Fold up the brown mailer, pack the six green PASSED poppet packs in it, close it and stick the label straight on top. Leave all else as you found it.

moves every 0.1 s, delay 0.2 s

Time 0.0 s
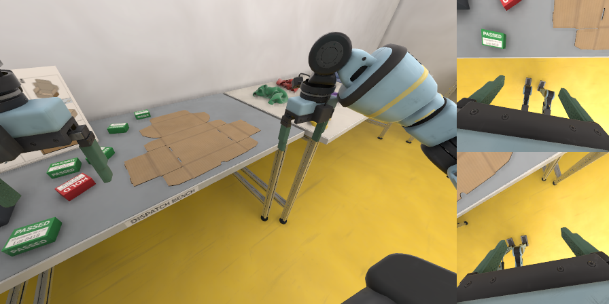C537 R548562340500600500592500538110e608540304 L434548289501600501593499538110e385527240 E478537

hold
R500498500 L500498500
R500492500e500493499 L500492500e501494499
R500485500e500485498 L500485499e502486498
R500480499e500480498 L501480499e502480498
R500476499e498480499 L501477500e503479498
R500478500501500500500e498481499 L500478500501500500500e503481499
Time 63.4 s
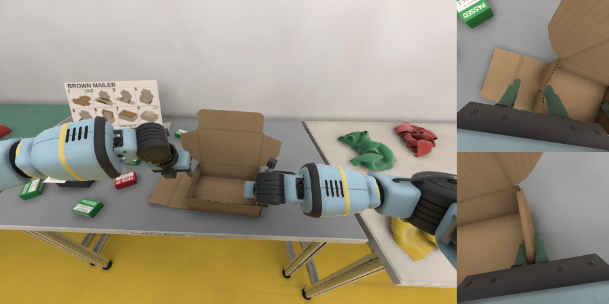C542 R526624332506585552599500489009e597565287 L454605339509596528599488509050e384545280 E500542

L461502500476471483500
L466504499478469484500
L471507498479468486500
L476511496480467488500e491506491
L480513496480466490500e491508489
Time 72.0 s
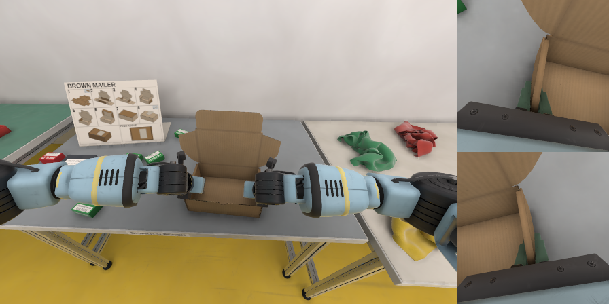C542 R526624332505585552599500489009e597565287 L467623339506585552599500489010e393556286 E500542

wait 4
R503506502501500500508 L498506501500500500508
R503507502 L498507501
R503509502 L498509501
R503511502 L498510501
L498510501
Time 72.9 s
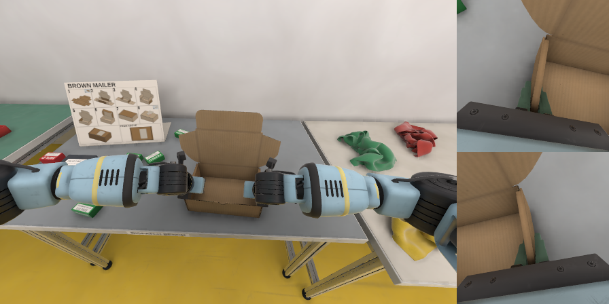C542 R526624332505585552599500489009e597566287 L467623339506585552599500489010e393556286 E500542

hold
hold
R503511502501500500525 L498510501501501500525
hold
R503507502 L498507501
R503503502 L498502501
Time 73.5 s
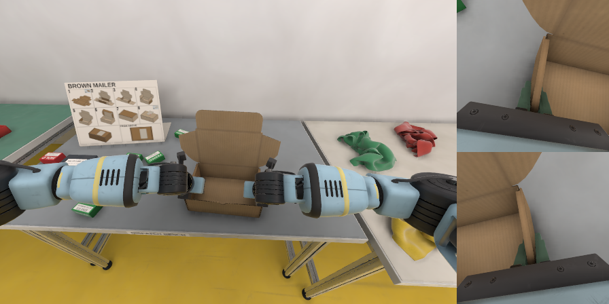C542 R526624333505586551599501489025e597566287 L467623339506585552599500489018e393556286 E500542

R501494502e500494501 L500494501
R499486503e501490502 L502486501
R498487502502500500500 L503487501
hold
L500500500500500500500
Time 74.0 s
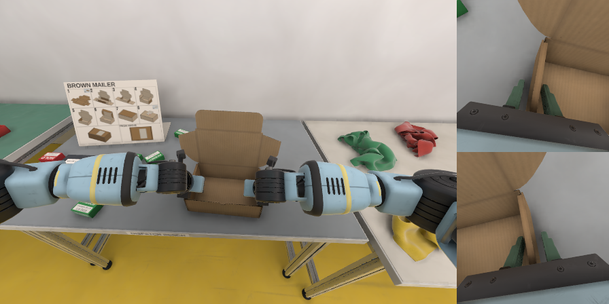C542 R526620333505585552599500489035e597563287 L467620338506585552599500489035e393554285 E500542

L500500500
hold
R501497499 L500496500
R504479496 L494479499
R507461491499500500500 L486461497499498499500e485476493
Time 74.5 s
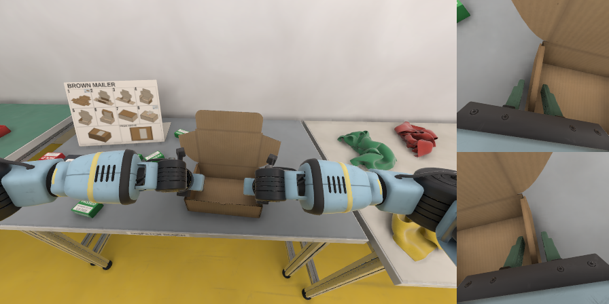C542 R526619332506585552599500489035e597563287 L467619338506585552599500488035e393554285 E500542

R513458481494499500500 L474460494496489497500
R519466472489498500500e521477492 L463469492493480495500
R529476465486498499500e529481485 L448480491491474495500
R535484459485498499500e534486479 L440489490490473495500
R533490455484497500500e533490476 L441494487490473495500
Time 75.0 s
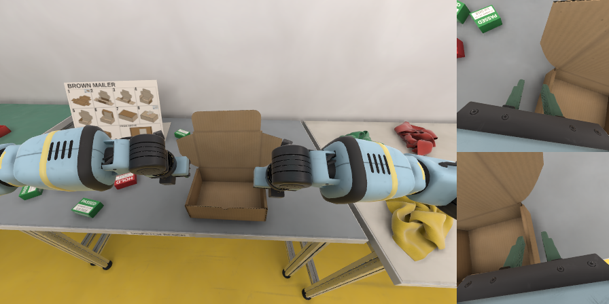C542 R534600320503591541600500492035e608552283 L451601335500589545599493514035e381544278 E500542

R534495453484497500500 L440499486490473494500
R535499452484497500500 L440501486490474494500
R536502451484497501500 L441503486490474494500
R536502451484498501500 L442505486491474494500e479499468
R533502454485498500500 L443508486491474494500e483498471
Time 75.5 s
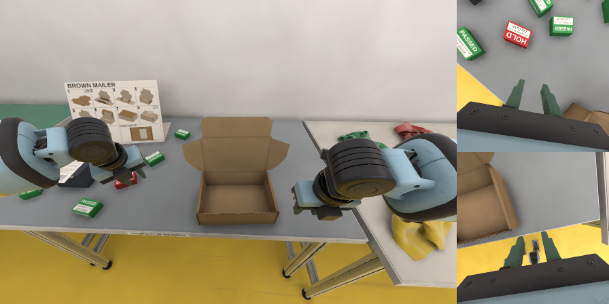C542 R553597295500599514600500498035e626549266 L418600327493596526578489561035e366544260 E500542

R521502471490498500500 L443511487490474494500
L443515487490474494500
L444519487490474494500
L449519488491476495500
L469512492495486497500
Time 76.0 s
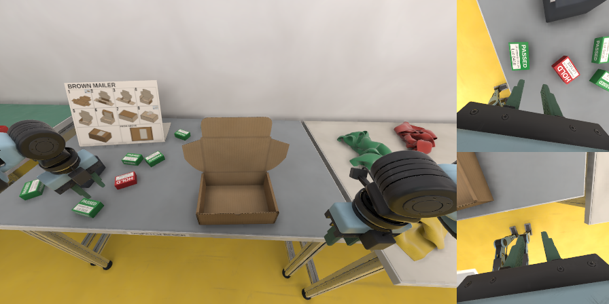C542 R562598282500600500600500501035e634548255 L387607320498600505538497592035e358545246 E500542

hold
L500500500500499501500
hold
R500500500
L501500500500501500500
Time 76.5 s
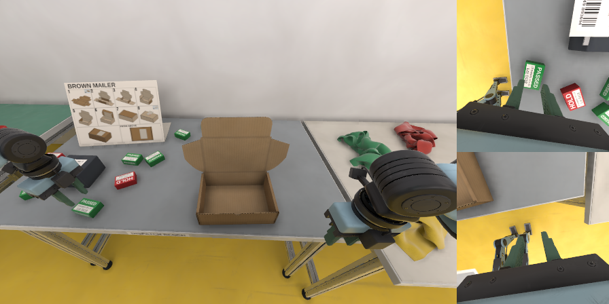C542 R562598282500600500600500500035e634548256 L379610318500600500525500597035e357546244 E500542

L501500500
hold
R501500499
hold
hold
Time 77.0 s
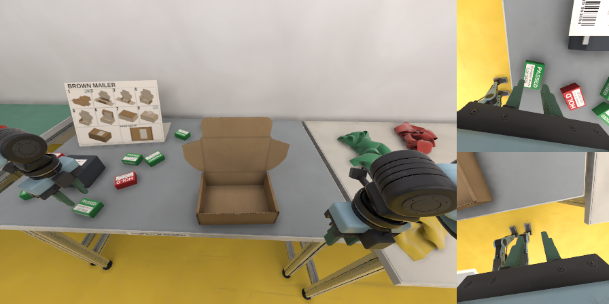C542 R562598282500600500600500500035e634548255 L379610318500600500526500597035e357546244 E500542

hold
L498512500500499500537
L496523500500498500500
L496524500500498500500
L498519501
L500520500
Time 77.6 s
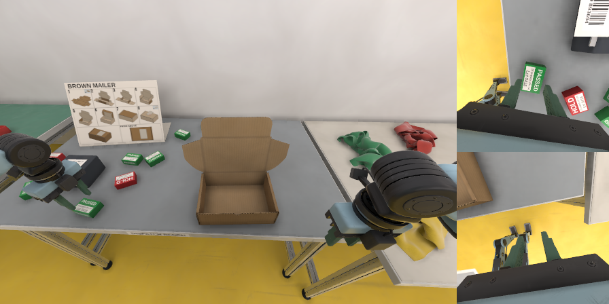C542 R562598282500600500600500500035e634548255 L378616318500600500524500597059e358548245 E500542

L500520500e502502505
L500513500
L500504500
hold
hold
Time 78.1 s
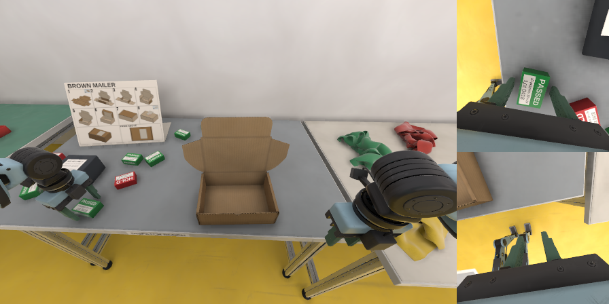C542 R562598282500600500600500500035e634548255 L378625318500600500523500597072e358549246 E500542

L500500500500500500464
hold
hold
hold
hold
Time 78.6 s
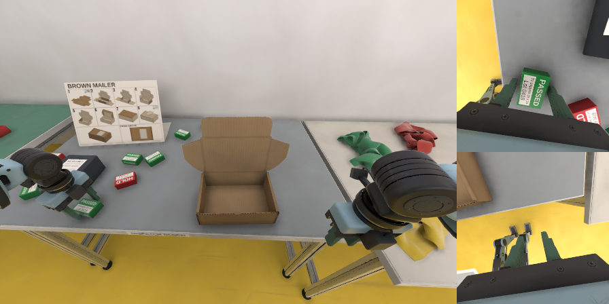C542 R562598282500600500600500500035e634548255 L378625318500600500523500597049e358549246 E500542

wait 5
L500497500
L500486500
L500474501
R500499500 L500468501
L500470500
